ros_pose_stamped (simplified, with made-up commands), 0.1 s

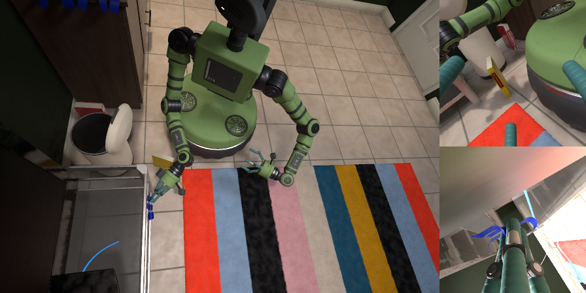R 656 -55 285, 92 -24 -32, -35 -6 -94, 3. L 295 261 311, -9 -99 -7, -100 8 5, 102. Camera 785 84 1318, -44 3 -90, -36 91 21
right_pose: {position: {x: 0.6561, y: -0.0552, z: 0.2852}, orientation: {x: -0.544, y: 0.605, z: -0.484, w: 0.321}}
right_gripper: {position: 0.0030}
left_pose: {position: {x: 0.2948, y: 0.2610, z: 0.3105}, orientation: {x: 0.508, y: -0.525, z: 0.449, w: 0.515}}
left_gripper: {position: 0.1020}

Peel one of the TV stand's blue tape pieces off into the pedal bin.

right_pose: {position: {x: 0.6504, y: -0.0493, z: 0.2892}, orientation: {x: -0.480, y: 0.701, z: -0.367, w: 0.378}}
right_gripper: {position: 0.0000}
left_pose: {position: {x: 0.2948, y: 0.2610, z: 0.3104}, orientation: {x: 0.508, y: -0.525, z: 0.448, w: 0.515}}
